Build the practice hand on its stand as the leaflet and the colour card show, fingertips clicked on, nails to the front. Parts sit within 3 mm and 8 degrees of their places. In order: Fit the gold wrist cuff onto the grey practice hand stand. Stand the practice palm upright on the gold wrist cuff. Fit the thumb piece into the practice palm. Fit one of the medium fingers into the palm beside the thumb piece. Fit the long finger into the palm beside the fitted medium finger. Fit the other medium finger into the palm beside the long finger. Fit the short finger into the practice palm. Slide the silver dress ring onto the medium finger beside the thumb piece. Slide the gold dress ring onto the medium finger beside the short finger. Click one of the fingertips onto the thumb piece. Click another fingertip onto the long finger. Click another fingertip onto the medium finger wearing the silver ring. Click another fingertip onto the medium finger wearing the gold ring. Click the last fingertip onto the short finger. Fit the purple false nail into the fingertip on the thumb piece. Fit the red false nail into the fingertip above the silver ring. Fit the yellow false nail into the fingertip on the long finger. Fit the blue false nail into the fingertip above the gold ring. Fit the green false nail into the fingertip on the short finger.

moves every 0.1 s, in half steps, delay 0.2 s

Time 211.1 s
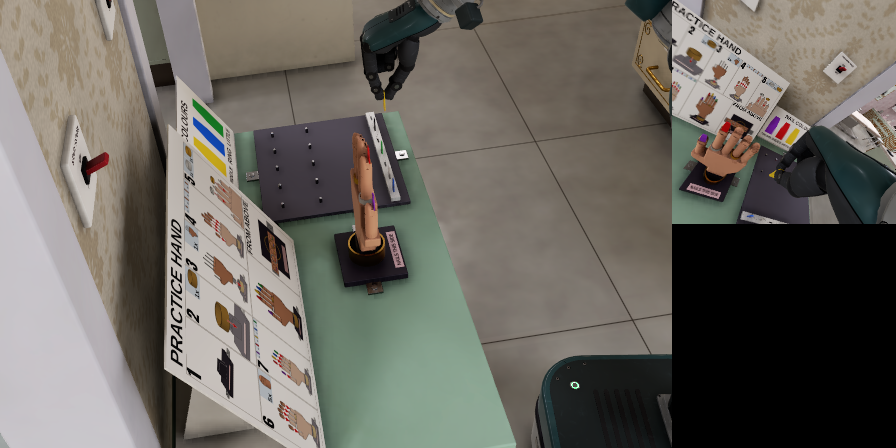C544 R510659481490599498401490502000t515542624i517554626m507545563r490542556l478541551e571617561

R476492424e467490432
R485514451
R494516479
hold
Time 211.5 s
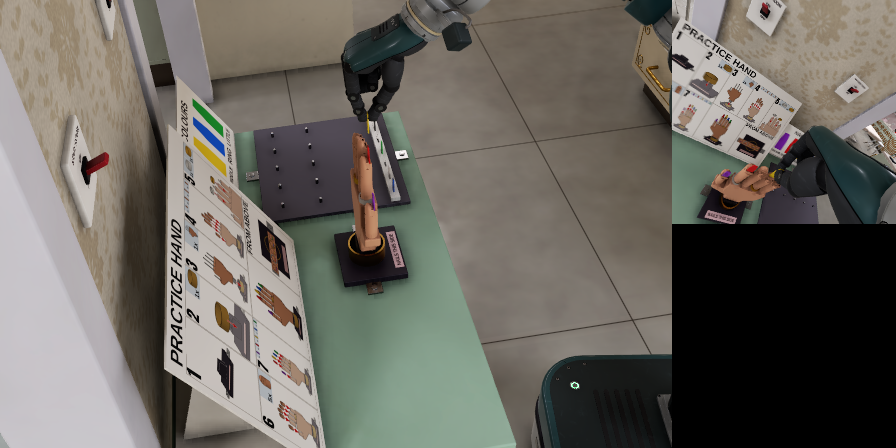C544 R504656463490599499401490501000t515542624i517554626m507545563r490542556l478541551e562611543

R503500497499500501500
hold
hold
R501500499
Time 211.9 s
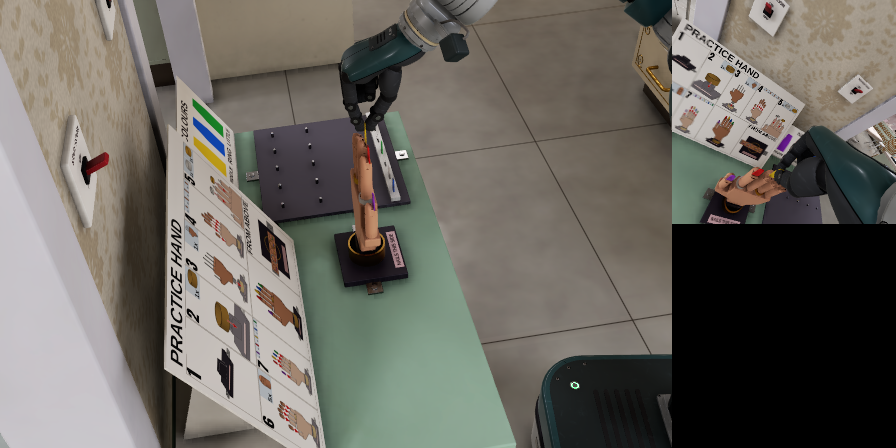C544 R503657462489599498401489501000t515542624i517554626m507545563r490542556l478541551e560612541

R504502499503496503500
R504504499503494503500
R504504499503494503500
R503506497
R500504497
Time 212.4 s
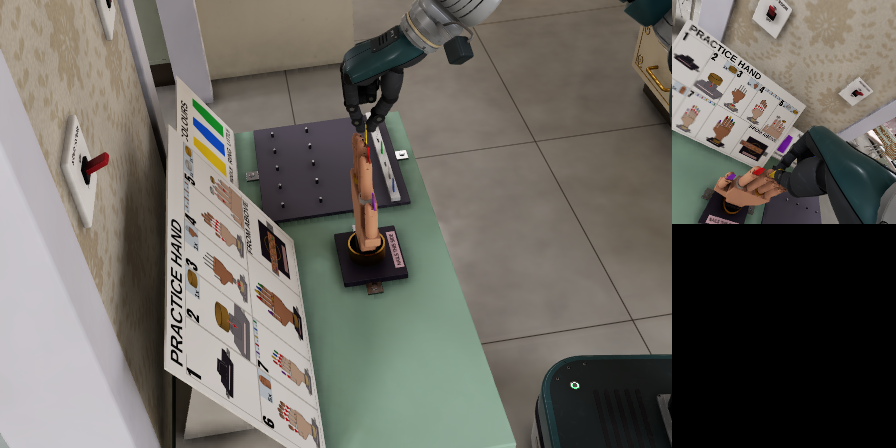C544 R503658462488599499401488498000t515542624i517554626m507545563r490542556l478541551e560612541

R499502496
R499504496
R501508499
R501510499
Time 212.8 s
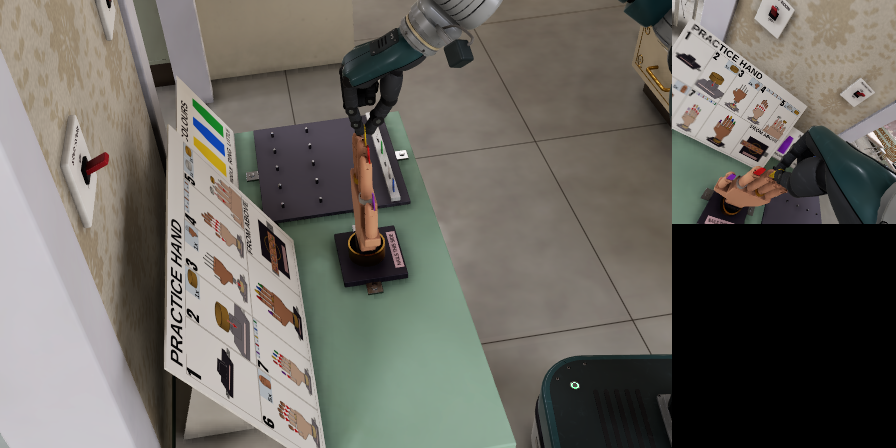C544 R503659462487599499401487497000t515542624i517554626m507545563r490542556l478541551e560613542

R504510499
hold
R503502497
hold
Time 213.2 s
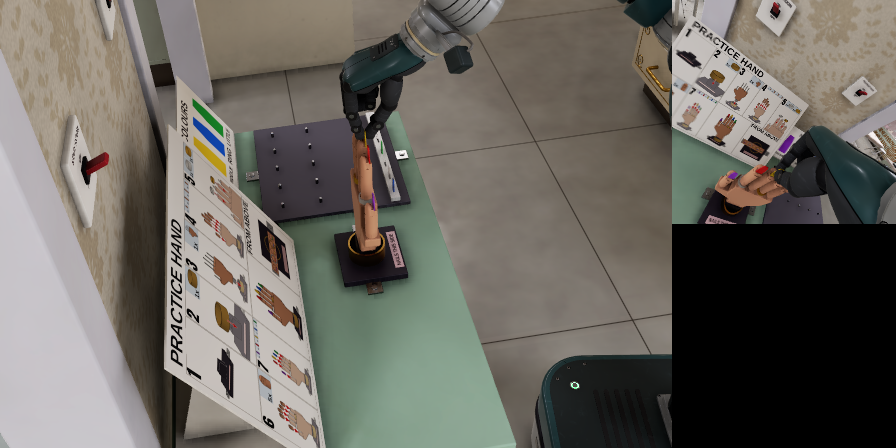C544 R503661462487599499401487497000t515542624i517554626m507545563r490542556l478541551e560613542

hold
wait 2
R503502497
hold
hold
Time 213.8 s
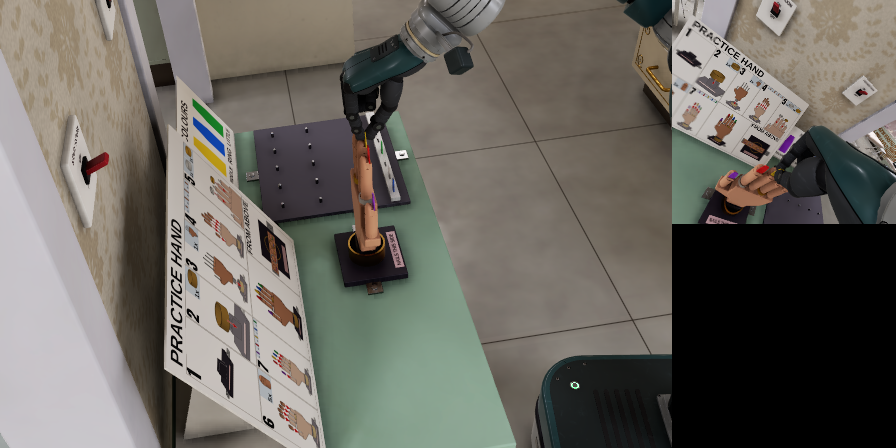C544 R503661461487599499401487497000t515542624i517554626m507545563r490542556l478541551e560614542

hold
Rt501506498i501493497l500501500
Rt500501500i500499500l500501500
Rt500499500i500501500l500499500
Rt500499500i500502500l500499500
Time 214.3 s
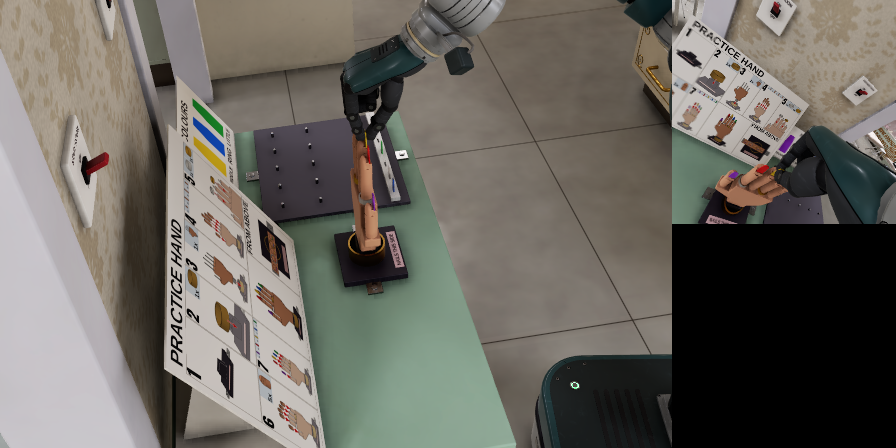C544 R503661461487599499401487498000t515542624i516554626m507545563r490542556l478541551e560614542

Rt500498500i500502500
Rt501497500i500503500
Rt500493500i499506500m500500502r500499502l501500502
Ri499504500m500499507r500498506l501499505
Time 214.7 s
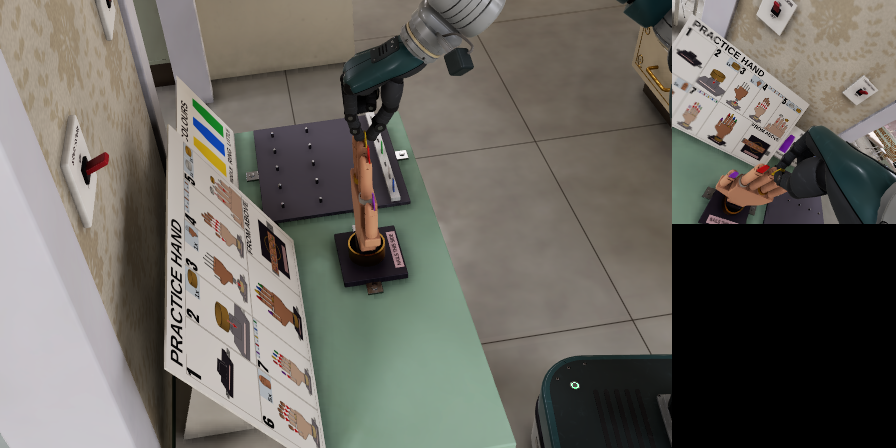C544 R503661461487599499401487497000t515540624i516556626m507545563r490542556l478541551e560614542

Rm500500505
Rm500500503
R504486502m500498504r500500502l500500502
R505462509m500498504r500500502
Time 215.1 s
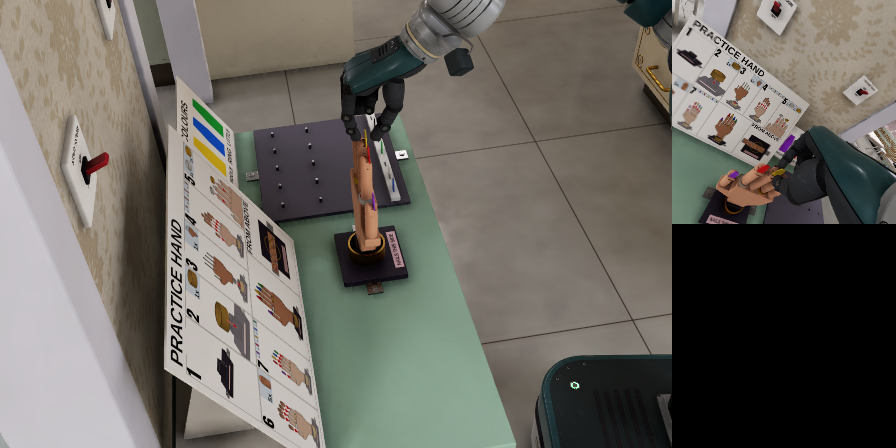C544 R503661461487599499401487497004t515534624i516561626m507544568r490540561l478540555e560614542

R512458527500502500500m500499504l500500502
R517488557499504499500r500500502e529500552
R524530576m499501502r500500502l501500502e531520572
R522564575499502499500e524536568
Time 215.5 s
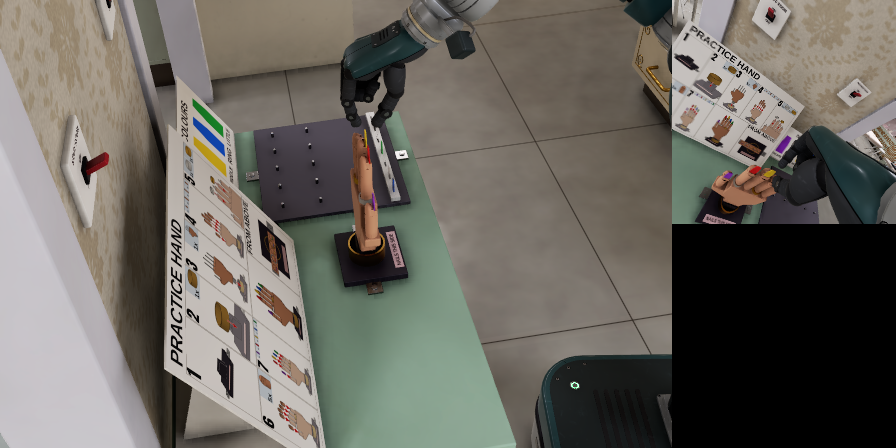C544 R504656464487599499401487498003t515533624i515561626m507542572r490540564l478539557e562612544

R519584562499502499500e517546560
R516590556e516550553
R518590555501502499500e518552552
R519590556501502499500e521552549
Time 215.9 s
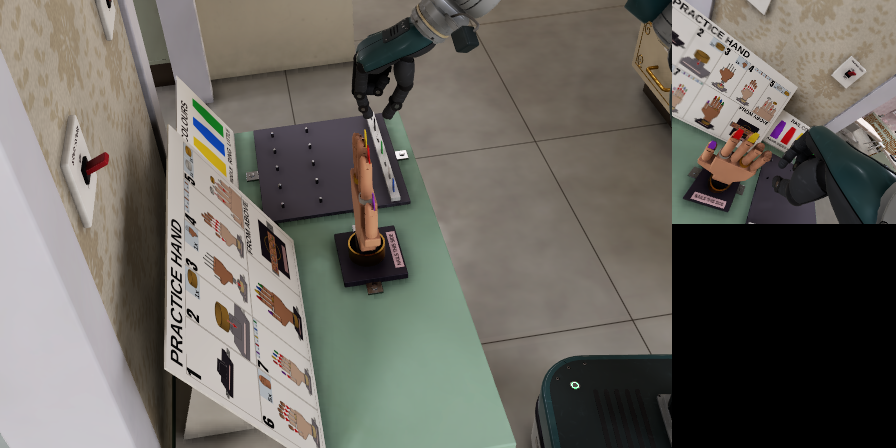C544 R508667479488599498401488500004t515533624i515561626m506543574r490540566l479539559e567618558

R519592556499504499500e525554551
R516592556e526554546
R515594549e524554541
R513598537e514552527
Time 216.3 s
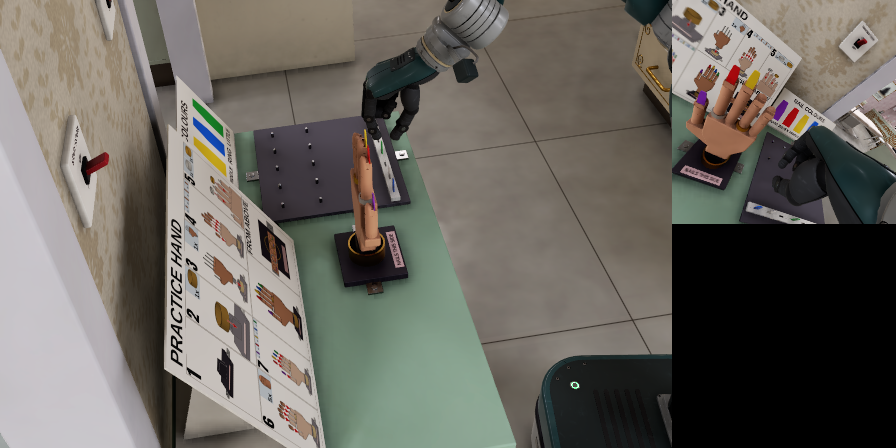C544 R511685491489599498401489502004t515533624i515561626m506543574r490540566l479539559e571629568

R509592524
R505574512500502500500
R503548503
R501522499
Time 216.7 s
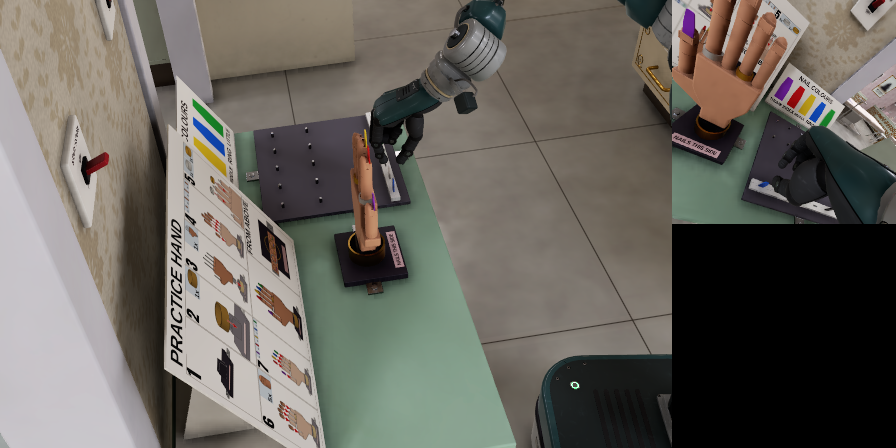C544 R513705499489599498401489503004t515533624i515561626m506543574r490540566l479539559e574639574

R501506499
hold
hold
R501514499501498499500
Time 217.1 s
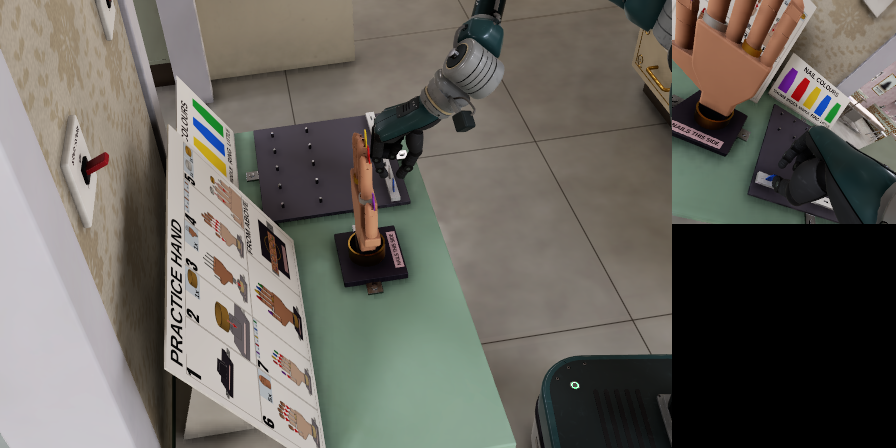C544 R513712500489599498401489504004t515533624i515561626m506543574r490540566l479539559e573643574

R504528499
R504524499500498497500
hold
hold
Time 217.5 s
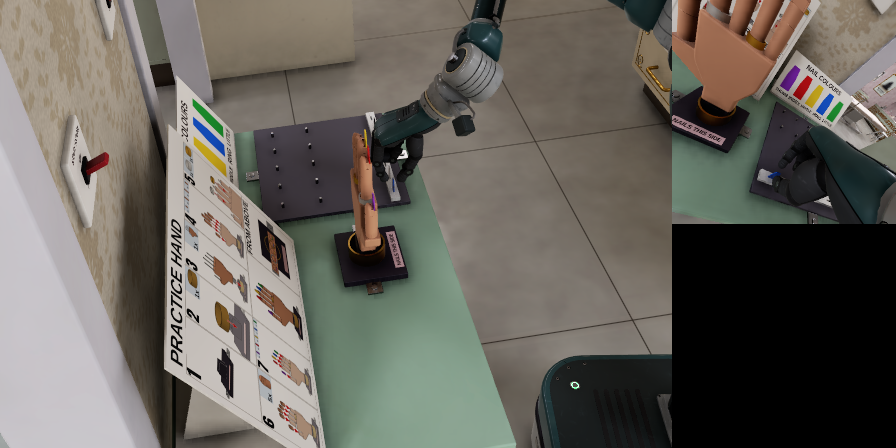C544 R514715500490599498401490503004t515533624i515561626m506543574r490540566l479539559e573644574

hold
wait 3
R499498499
hold
hold
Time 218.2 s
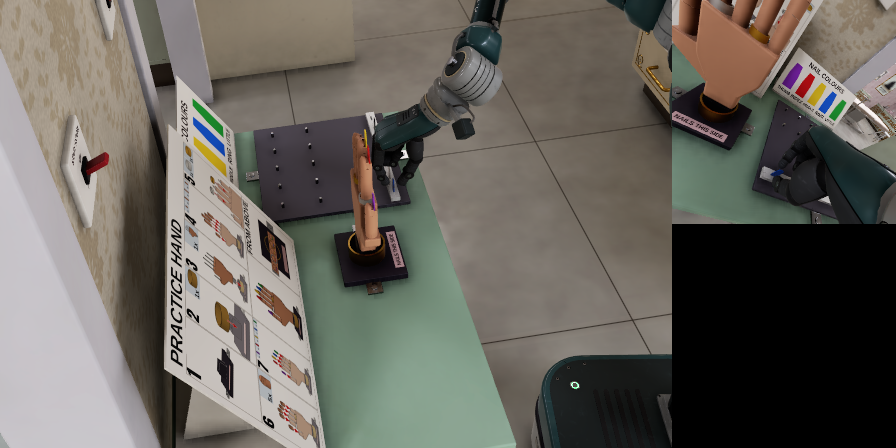C544 R514716500491600498400491502004t515533624i515561626m506543574r490540566l479539559e573645574

R503500497
Rt500503500i500496500
Rt501505500i501494500
Rt500505500i501493500
Rt500505500i501493499
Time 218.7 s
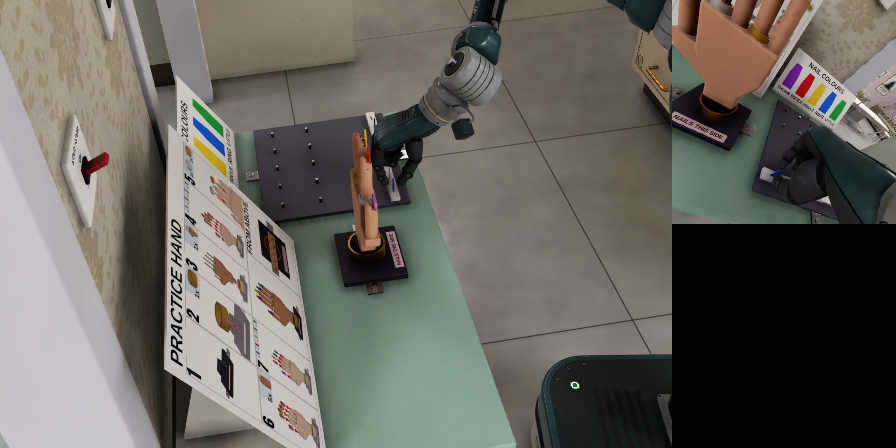C544 R514716500491600498400491502002t515535624i516559626m506543574r490540566l479539559e573645574

R501494499t500504500
R500466497t500505500e506480500
R500432494t501503499i501495499e511462503
R498404483t501507497i502491497m500500498r500500498l500500498e507450496
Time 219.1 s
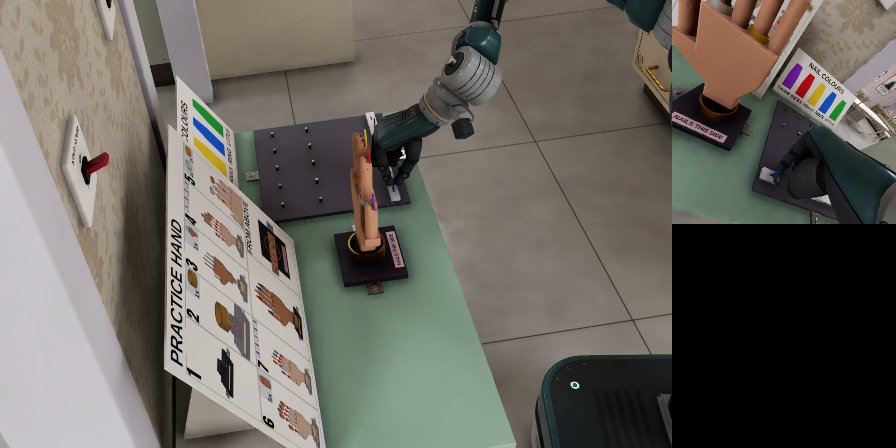C544 R514715500491600498400491502000t515539625i516553626m506543574r490540566l479539559e573645574

R494392470t501510496i502486495m501500497r500500497e499446487
R488390454501500501500t501511495i502488495l501500497e484444468
R485394446t501513496m500500497r500500497e479440459
R483396443i502489496m500500497r500500497l501501498
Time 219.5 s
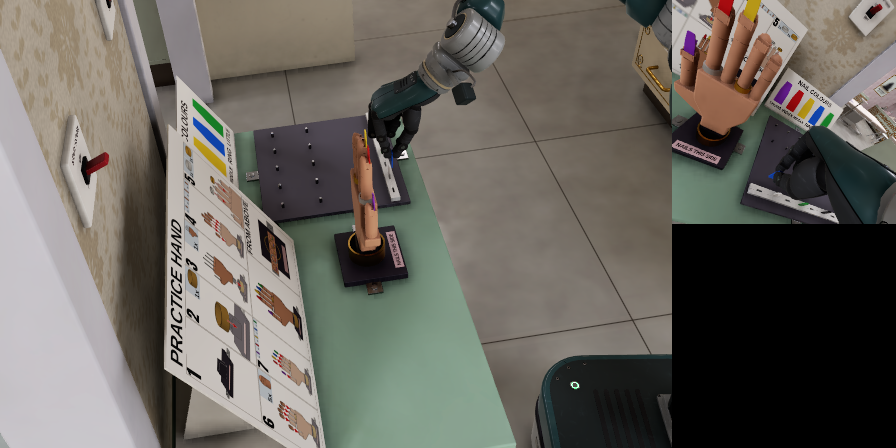C544 R512696496490600498400490502000t515539624i517551625m506543572r490540564l478539558e574635573

R483396443500502500500t501512496m500500497l500500498
R483396443m500500497r500500497l500500498
R483398440e482446445
R480406431t502511496i502487495m500500497r500501497l500501498e479448435
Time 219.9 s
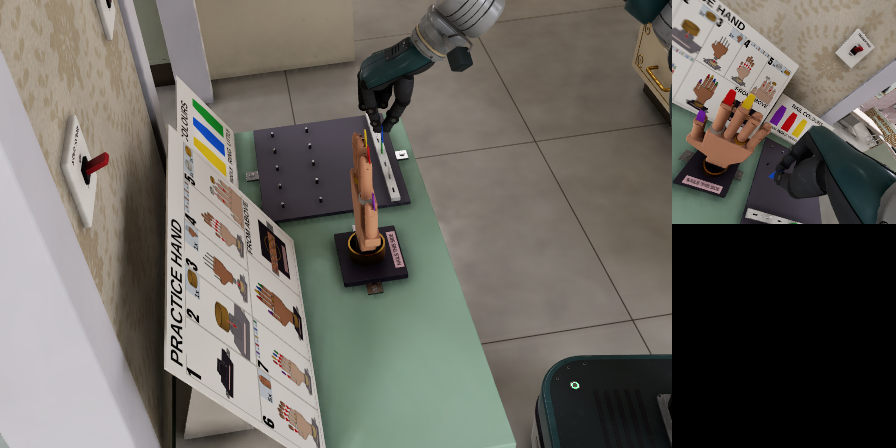C544 R509674485490599498401490503000t515541624i517552626m506543568r490540561l479540555e569624564

R478424425501500501500e475458428
R479468435i502488495m500500497r500501498l500501498e473482441
R485508454500502503500e478498461
R494520479
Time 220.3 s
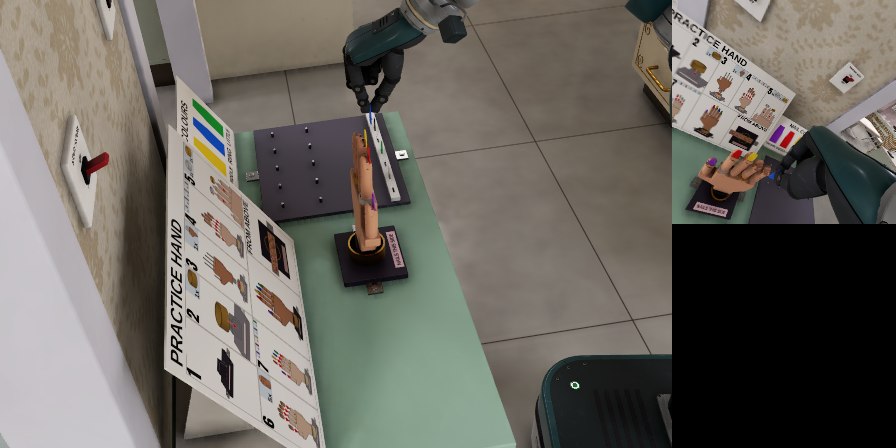C544 R504657471490599499401490503000t515540624i517551626m506543565r490541558l478541553e565613550

R500508492m500501499r500501499l500501499
hold
hold
Rm500501500r500502499
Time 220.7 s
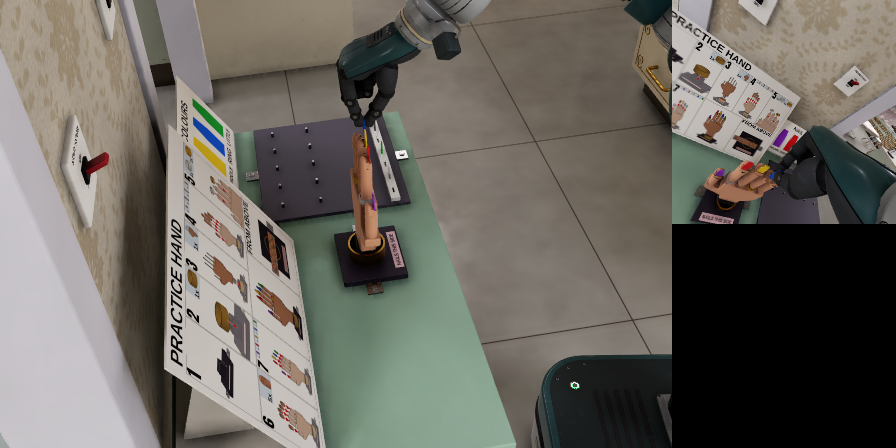C544 R503660467489599498401489504000t515540624i517551625m506544563r490541556l478542551e562613545

hold
R500500497500498500500
R499502499499496499500
R499506499499496499500
R501506499
R500506497
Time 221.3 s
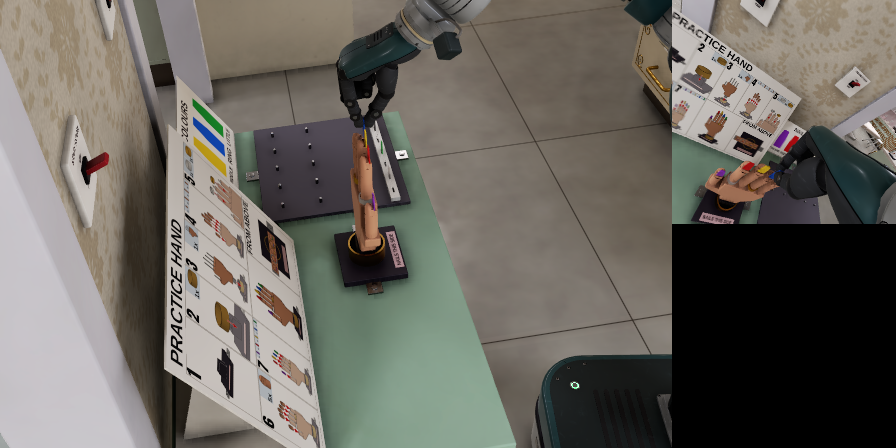C544 R502660467489599498401489503000t515540624i517551625m506545563r490543555l478542551e561613545

hold
R497504497
R500506497
R501510499
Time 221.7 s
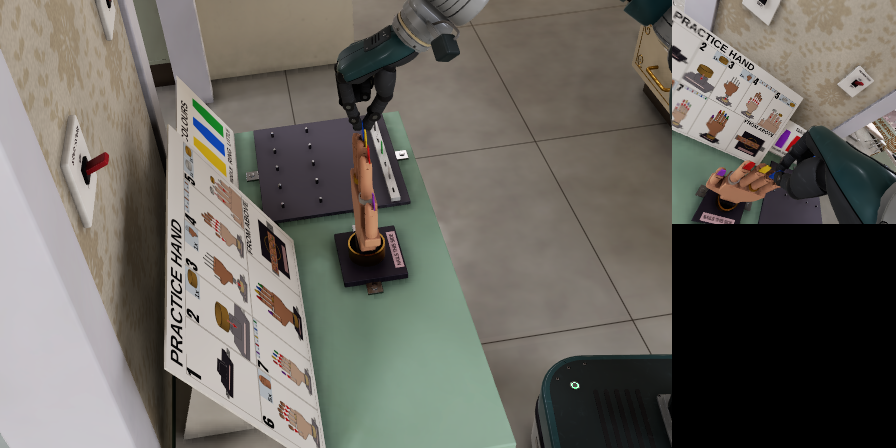C544 R502661467490599497401490502000t515540624i517551625m506545563r490543555l478542551e561614545

R504510499
R503508497
R503504497
hold
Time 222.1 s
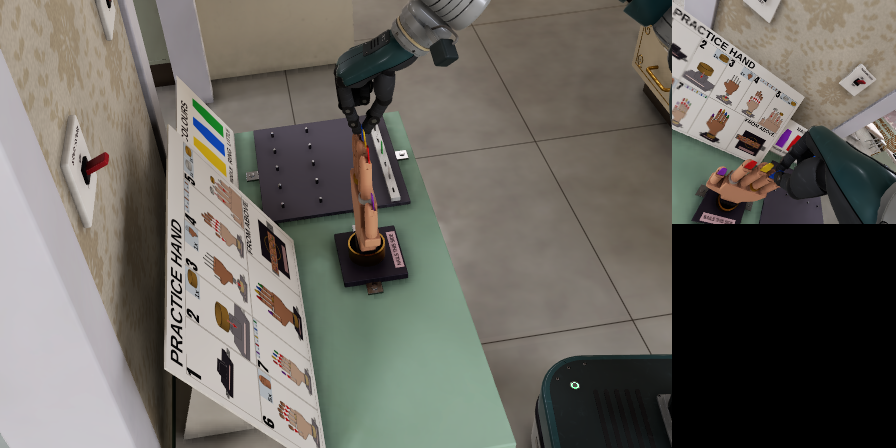C544 R502663467490599497401490502000t515540624i517551625m506545563r490543555l478542551e561615546

hold
Rt502509497i501491497
Rt501504499i501497499
Rt500499500i501500500
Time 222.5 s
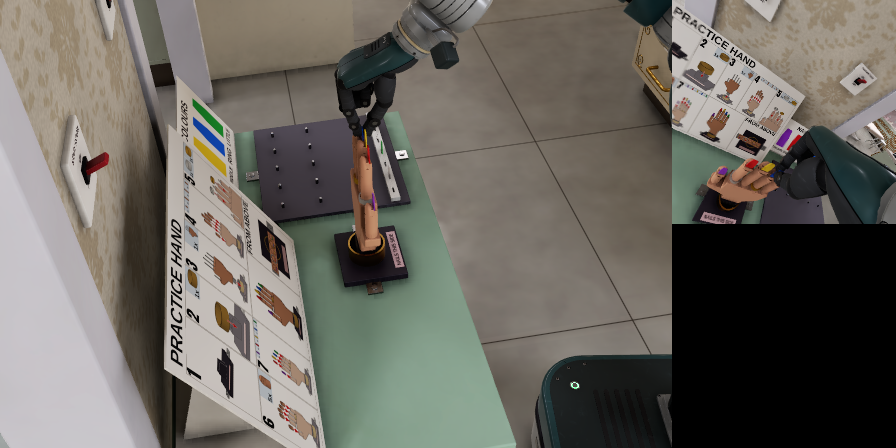C544 R502663467490599497401490502000t515540624i517551625m506545563r490543555l478542551e561615546

Ri500501500
Rt500498500i499501500
Rt500498500i499502500
Rt500495500i499506499m500500501r500499501l500500501
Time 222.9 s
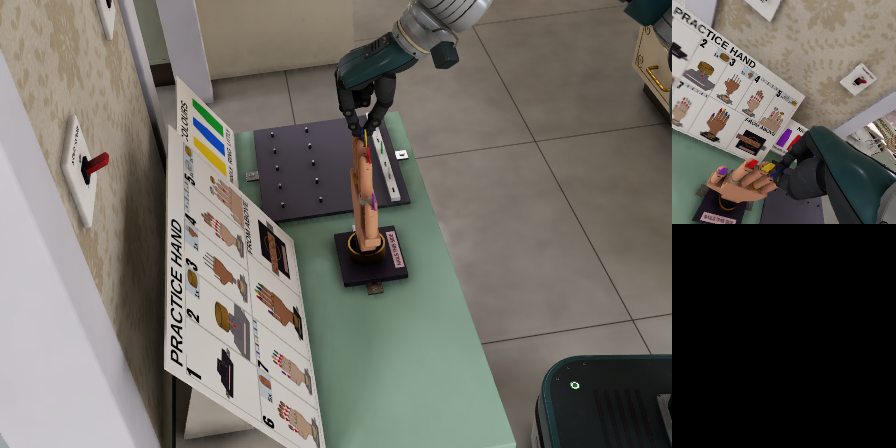C544 R502663467490599497401490502000t515539624i517553626m506545563r490543555l478542551e561615546

Rt500494500i499507500m500498504r500498504l501498504
Rt500496500i499506500m500497505l500499503
Rm500500505r500498506l501498505
R501496499m500500503r500500504l500500503
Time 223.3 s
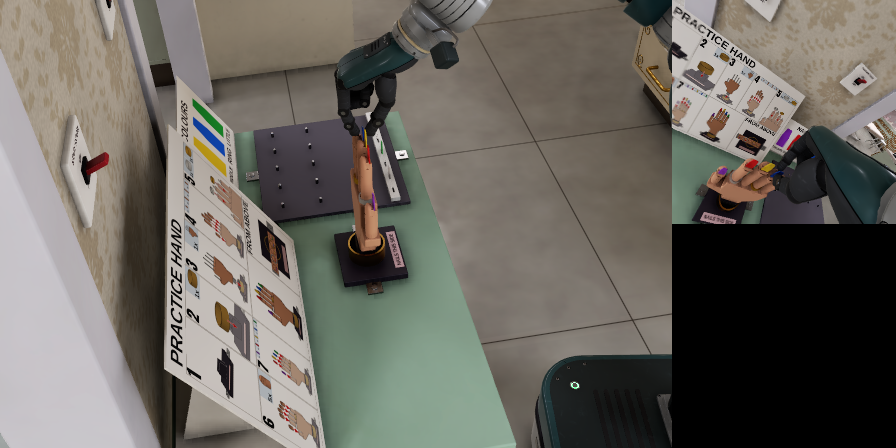C544 R502663467490599497401490502000t515535624i516556625m506545564r490543556l478542551e561615546

R503476503m500500502r500500503l500500503
R504454513m500500502r500500502l500500502
R509466546m500500502r500500502
R515498578m500500502r500500502e538514568
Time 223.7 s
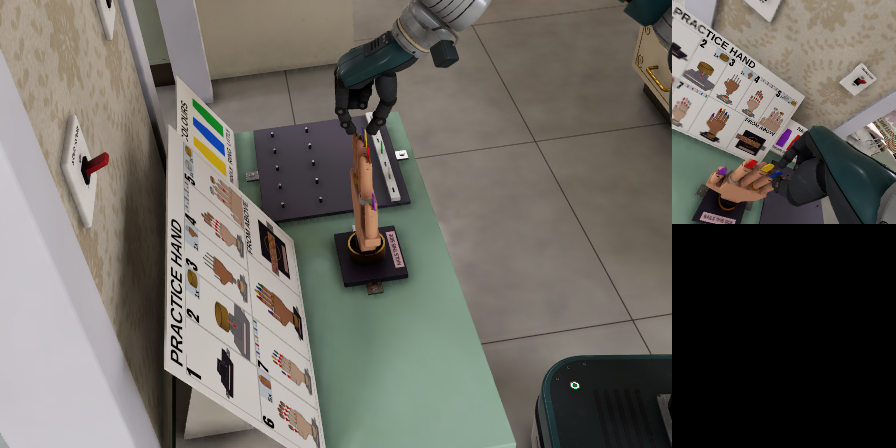C544 R502663467490599498401490502005t515533624i515561626m507544569r490541562l478540557e561615546

R516532594m500500502r500500502l501500501e542530581
R513552588m500500502e539538575
R512568578m500500502
R511576571l500499501
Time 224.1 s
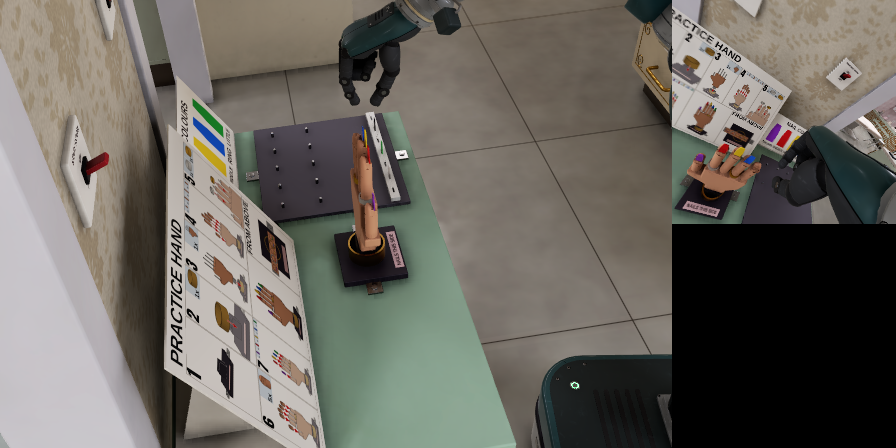C544 R504660481489599497401489502005t515532624i515561626m507543572r490541565l478540558e568617558

R513580570500502500500
R511578568
R513578570e543548550
R513578570e545544543
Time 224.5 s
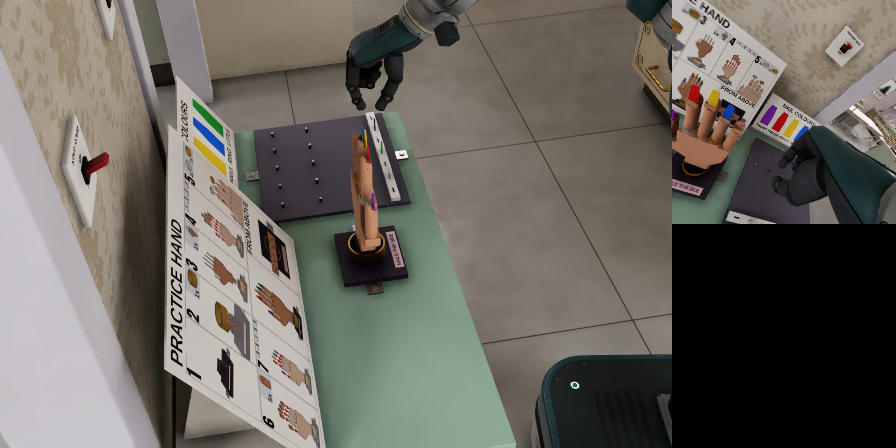C544 R506675497489599497401489502005t515532624i515561626m507543574r490541566l479539560e575627571

R513578570
R511578568
R511580568
R510578564
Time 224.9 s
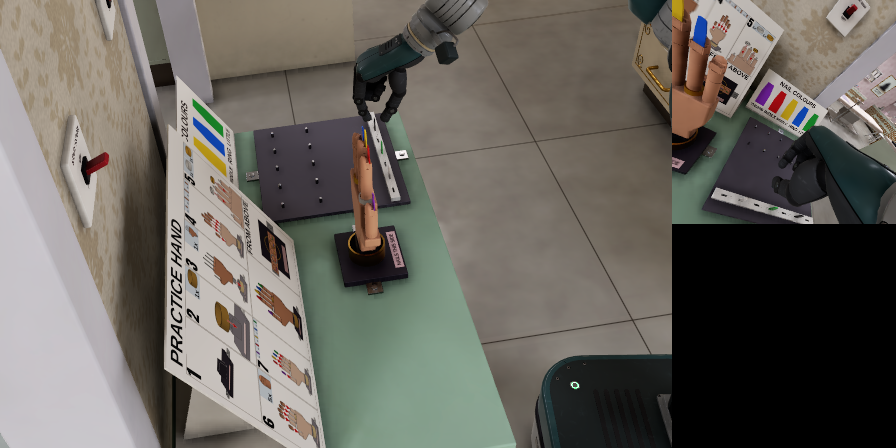C544 R508691512489599497401489503005t515532624i515561626m507543574r490541566l479539560e584637580

R508568547
R506556524
R503532506
R500512500
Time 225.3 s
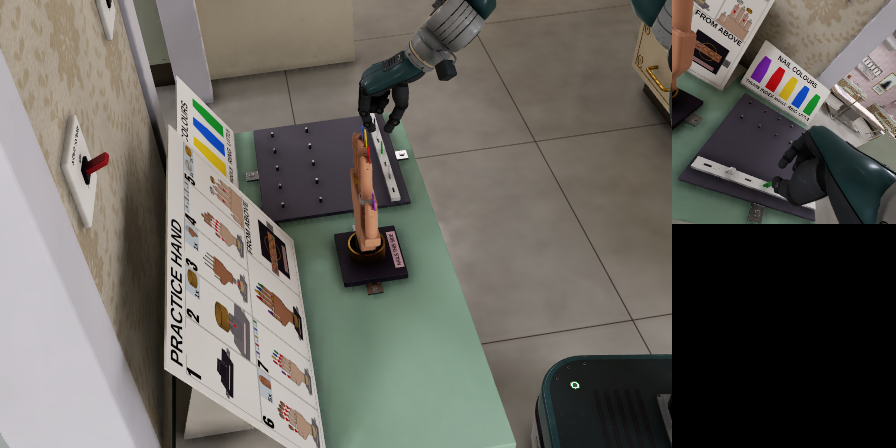C544 R509707525489599498401489503005t515532624i515561626m507543574r490541566l479539560e593646586

hold
hold
R504514499e499498499
R506526497501500499500
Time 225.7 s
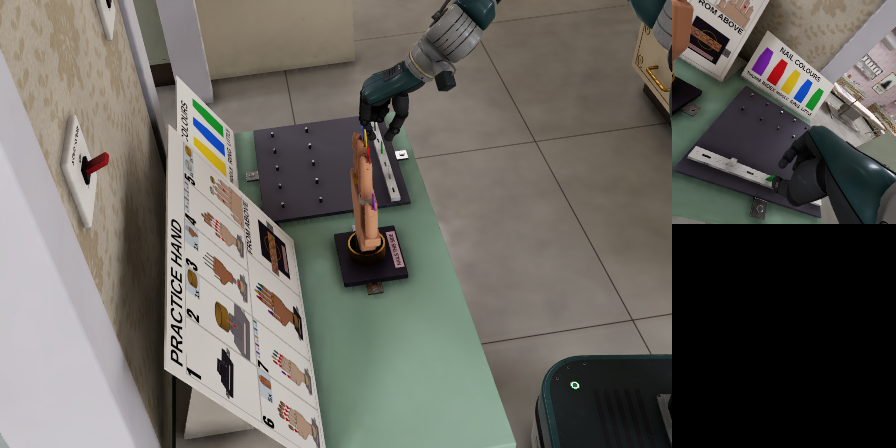C544 R509712526489599498401489503005t515532624i515561626m507543574r490541566l479539560e593647587

R506522497
hold
hold
R501498499
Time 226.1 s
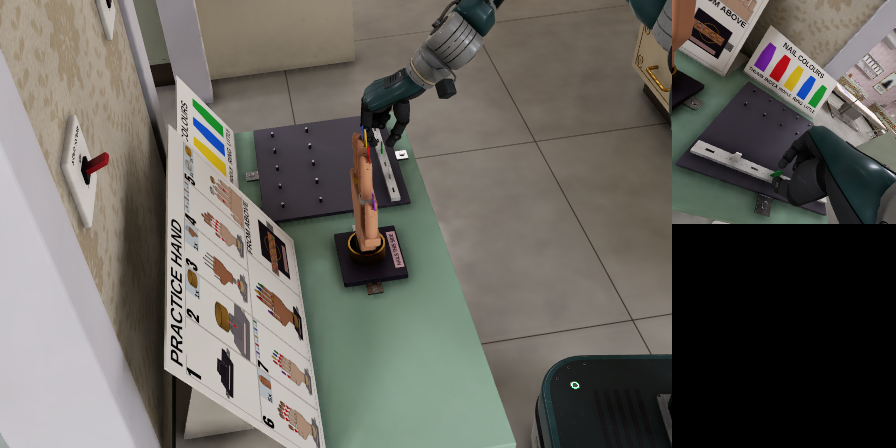C544 R510715526490599498401490503005t515532624i515561626m507543574r490541566l479539560e592647586

Rt500503500i500497500
Rt500505500i500495500
Rt501505500i501494500
Rt500505500i501494500
Rt500505500i501494500
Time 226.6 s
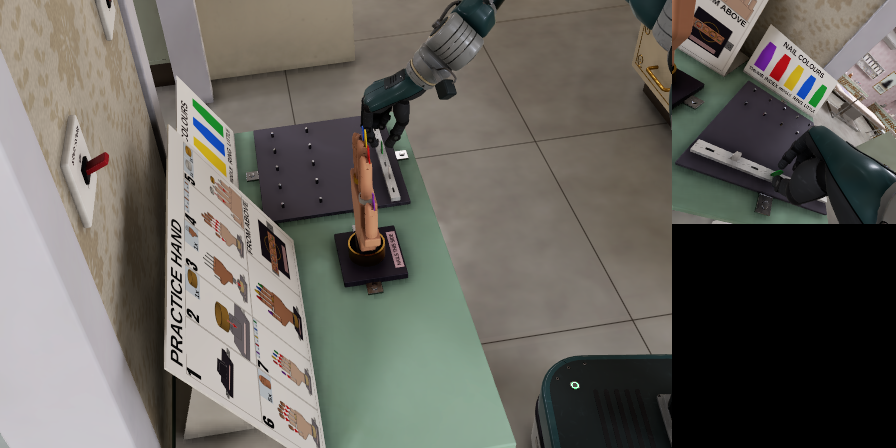C544 R510716526490599498401490503001t515535624i516559626m507543574r490541566l479539560e592647586

Rt500505500
R502494496t500502499
R502468493t501506497i501493497m500500499r500500499l500500499
R499436484t501511496i501490496m500500497r500500497l501500497
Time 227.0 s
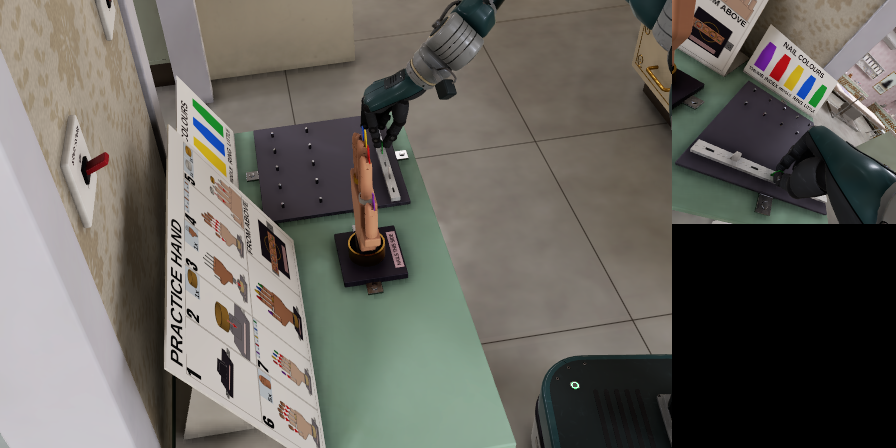C544 R510716526490599498401490503000t515539625i516554626m507543574r490541566l479539560e592647586

R497410467t502513495i502490496
R495400450i501493497m500500497r500500497l501501497e475456482
R493398439501498501500t501513495m500500497r500500497l501500497
R491398437m500500497l500500498
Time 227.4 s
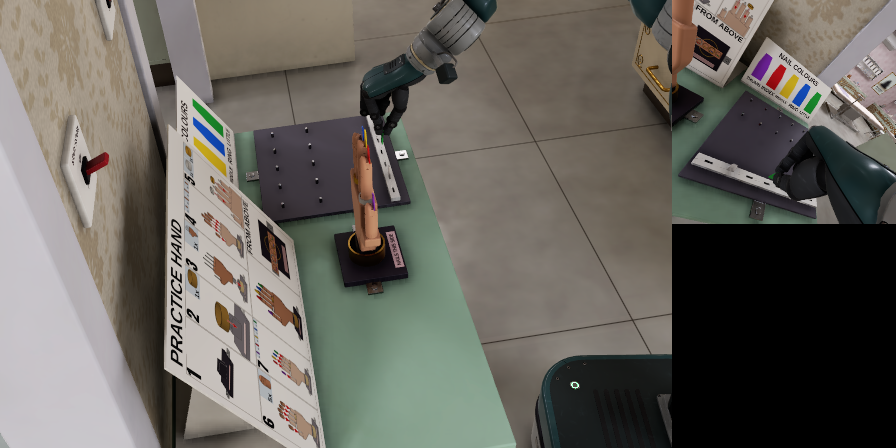C544 R510707524490599498401490503000t515538625i517549625m507543572r490541564l479539558e592644586

R493398439t502513496m500500497r500500497l500500498
R494396437e466444463
R492402432500498500500i501494497m500500497r499500497l500501498e465442459
R492410423e460442447
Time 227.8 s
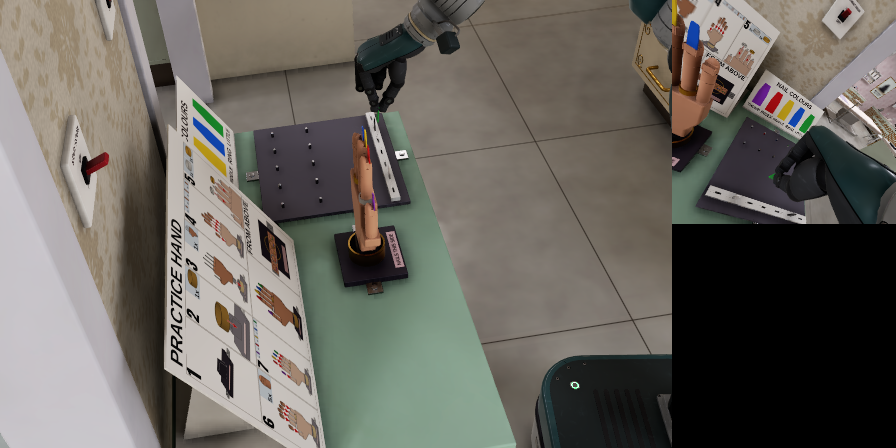C544 R508686513489599498401489502000t515538624i517549625m507543568r491540561l479539555e584634580

R490426412e452448439
R486438399m500501498r500501498l500501499e446450427
R483454390501498501500e444458418
R485470392e448466417
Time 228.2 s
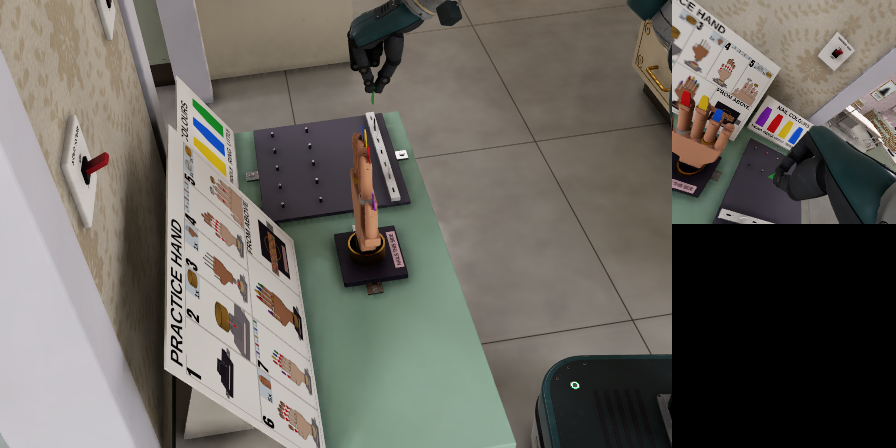C544 R506667498489599498401489501000t515538625i517549625m507543565r490540558l479540553e576622569

R491498416m500501499r500502499l500501499e460484436
R494518446499498501500e473500462
R498520477
hold
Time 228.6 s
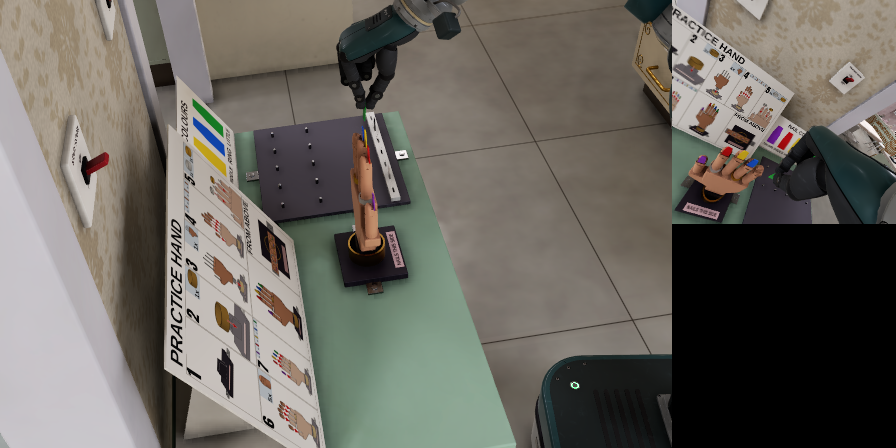C544 R502659475489599499401489500000t515538625i517549625m507545563r490542556l478541551e565614552

R503500497
hold
hold
hold
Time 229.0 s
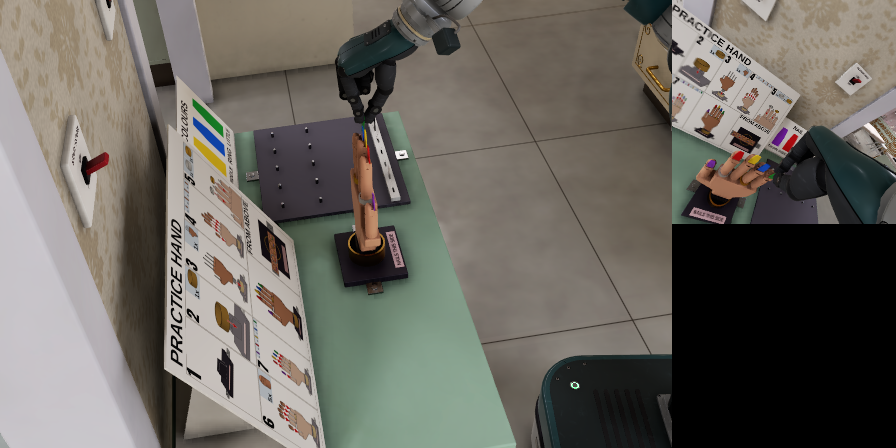C544 R502662473489599498401489499000t515538625i517549625m507545563r490543556l478542551e564615551

R499500499502500496500
R494502497505500490500
R493504495505498487500t503514495i501495498
R496506496
